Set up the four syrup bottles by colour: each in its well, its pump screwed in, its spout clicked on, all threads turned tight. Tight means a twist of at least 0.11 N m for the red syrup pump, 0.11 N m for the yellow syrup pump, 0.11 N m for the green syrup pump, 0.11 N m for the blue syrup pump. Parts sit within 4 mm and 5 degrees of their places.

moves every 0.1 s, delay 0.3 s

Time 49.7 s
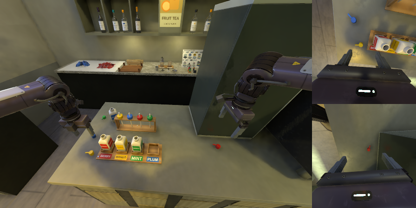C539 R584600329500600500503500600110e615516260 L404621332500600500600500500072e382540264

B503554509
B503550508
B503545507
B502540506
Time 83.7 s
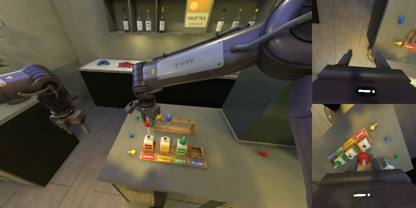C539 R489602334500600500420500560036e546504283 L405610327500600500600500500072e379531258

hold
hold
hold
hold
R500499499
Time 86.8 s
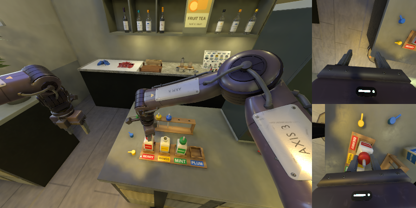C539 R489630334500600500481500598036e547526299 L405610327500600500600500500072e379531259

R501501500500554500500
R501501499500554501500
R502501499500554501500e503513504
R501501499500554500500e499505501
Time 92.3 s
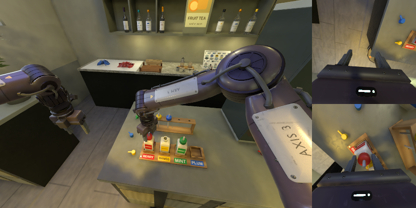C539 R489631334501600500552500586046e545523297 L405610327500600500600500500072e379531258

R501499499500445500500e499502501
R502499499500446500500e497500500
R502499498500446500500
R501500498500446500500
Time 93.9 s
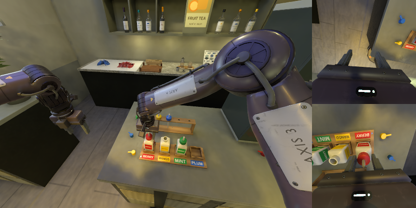C539 R489631334500600500401500512038e540517292 L405610327500600500600500500072e379531258

R501500499500530500493
R501500499500547500504
R500500499500553500500
R500500499500555501500
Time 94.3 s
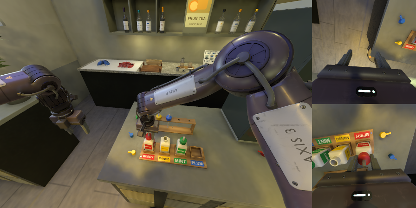C539 R489631334500600500403500524036e541517293 L405610327500600500600500500072e379531258

R501500499500555501500
R501500499500554501500
R500500499500554500500
R500500499500554500500
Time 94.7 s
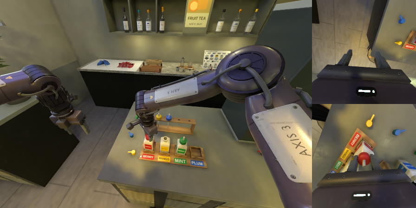C539 R489631334500600500451500587036e545523297 L405610327500600500600500500072e379531258

R501500499500554501500
R501500499500554501500
R501500500500554501500
R501500499500555501500
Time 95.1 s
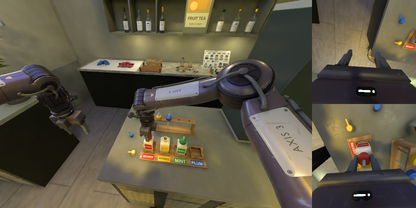C539 R489632334501600500531499595036e549530300 L405610327500600500600500500072e379531258

R501500499500555500500e500509502
R501499499500554500500e497505501
R501499499500554501500e499500500
R501500498500554501500e499500500
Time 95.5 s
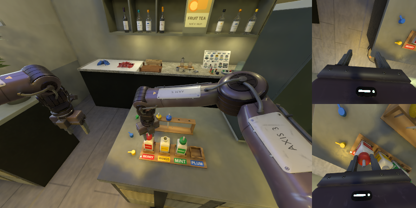C539 R489632334501600500591500541036e552537303 L405610327500600500600500500072e378531258

R501499498500554500500e499501500
R501499498500555500500e498504501
R501500499501555500500e500504501
R501500499501554500500e499501500
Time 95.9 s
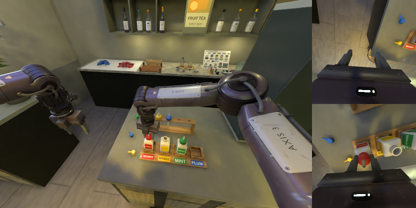C539 R489631335500600500592499460036e552537303 L405610327500600500600500500072e379531258

R501499498500554501500e500501500
R501499498500554501500e499500500
R501499498500555500500e498501500
R501499498500555500500e498503501
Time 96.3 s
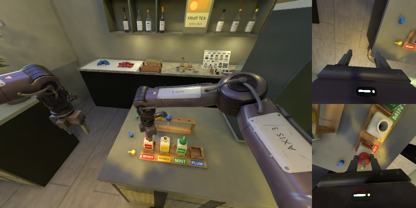C539 R489632334500600500532500405036e553538303 L405610327500600500600500500072e379531258

R501500498500554500500e498501500
R501500499501554500500e499501500
R501499498501555500500e498501500
R501500499500546500500
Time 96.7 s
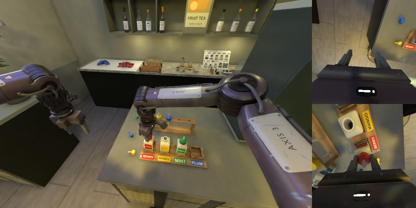C539 R489632334500600499452500413036e553538303 L405610327500600500600500500072e379531258

R501500499500524500500
hold
hold
R501499499500500500510
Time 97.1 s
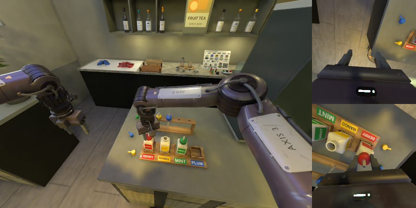C539 R489632334500600500406500466036e553539304 L405610327500600500600500500072e379531258

hold
hold
hold
R501499498501499501500
R501500498501484501500
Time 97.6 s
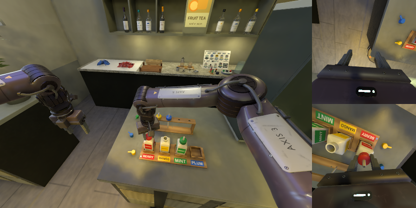C539 R489632334500600499405500468040e553539304 L405609327500600500600500500072e379531258

R502500499500466500500e494489497
R502499499500456500500
R501498499500454500500
R501499499500454500500
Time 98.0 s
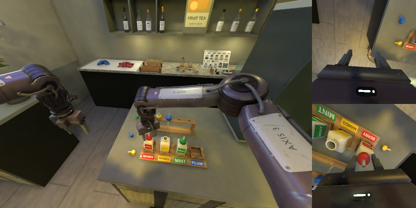C539 R489632334500600500412500452046e554539303 L405609327500600500600500500072e379531258

R501500499500454500500
R502499500500454500500e490488495
R502499499500454500500
R501499499500454500500
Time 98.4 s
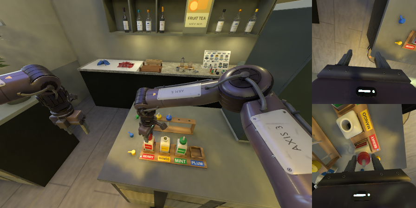C539 R489632334500600500464500407046e551533302 L405610327500600500600500500072e379531258

R501499499500455501500e489488494
R501499500501470501500
R501499499501488500500
R501500498500498500500
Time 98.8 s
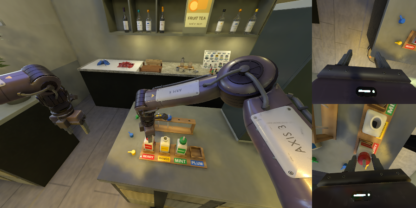C539 R489632334500600499534499406046e548528300 L405610327500600500600500500072e379531258

R501500499500501500484
hold
hold
hold
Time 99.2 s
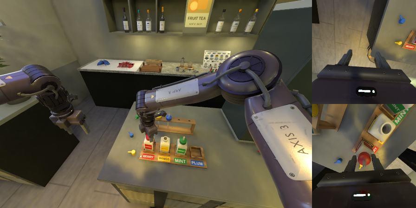C539 R489632334500600500551500414046e547525298 L405610327500600500600500500072e379531258

hold
hold
R501499499500501500500
R501499498500516500493
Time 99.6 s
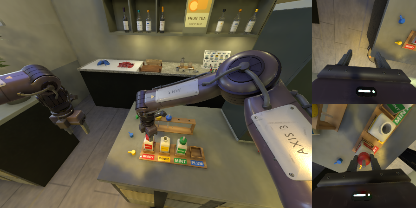C539 R489632334500600500550500413036e547525298 L405610327500600500600500500072e379531258

R501499498500535501504
R501499498500544501500
R501499498500546501500e505512505
R501499498500546500500
R501499498500546500500
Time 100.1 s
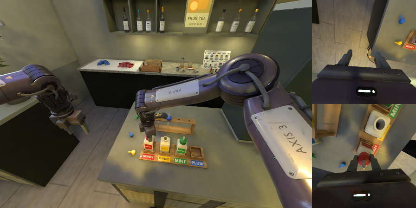C539 R490632334500600500526500403036e548528299 L405610327500600500600500500072e379531258

R500500498500546501500
R500500498500546501500
R500499498500538501500e500510503
R500499499500529501500
